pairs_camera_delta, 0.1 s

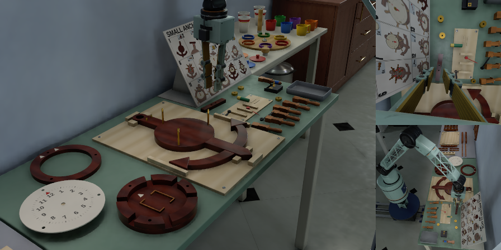R 90 -152 1520, 1 89 46, 74 31 -60, 32. Base. Camera 657, -1 -89 -46

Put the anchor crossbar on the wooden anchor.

position x=+3 y=+15 z=+8
